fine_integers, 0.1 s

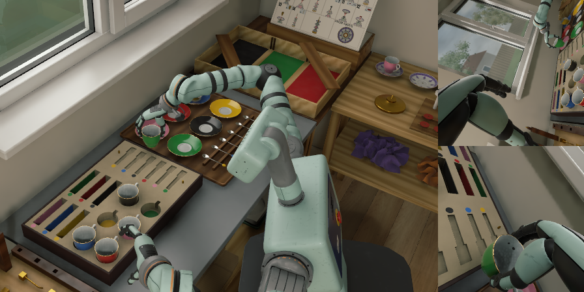R 584 -346 124, 0 -1 -100, 100 9 0, 53, tips 11 7 105, 20 73 106, 5 72 105. L 471 310 330, 58 -26 -77, -31 81 -50, 81, tips 13 10 103, 18 -89 104, 3 -90 105. Camera 241 1026 1259, 7 -77 -64, -99 -15 7
58365,-34597,12380,21132,23163,-39,5253,1144,732,10471,1988,7288,10558,489,7203,10542,47081,30977,32959,-6158,24633,-5616,8060,1275,1041,10329,1777,-8908,10424,343,-8957,10524

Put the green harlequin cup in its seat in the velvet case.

57092,-28712,13036,19686,24520,-98,3763,1194,2231,10373,1914,6526,10553,495,6430,10445,47051,30986,32976,-6156,24631,-5622,8060,1270,1030,10332,1784,-8901,10427,344,-8950,10525
